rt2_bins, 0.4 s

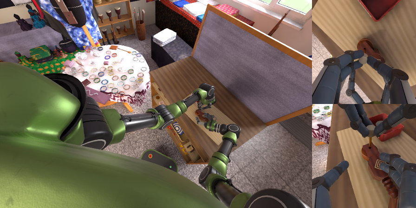R 556 -158 71, 60 56 -57, 69 -72 2, 62, tips 0 -40 145, 12 39 147, -12 39 147. L 611 -133 110, -4 6 -100, 32 -95 -7, 4, tips 0 13 144, 12 -9 146, -12 -9 145. Base. Camera 92 27 890, 44 21 -87, 43 -90 0

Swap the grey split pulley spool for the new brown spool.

0 128 128 128 128 128 128 132 128 128 128 128 128 128 128 127 128 127 128 116 128 128 128 255 128 128 128 128 128 128 128 128 128 128 128 128
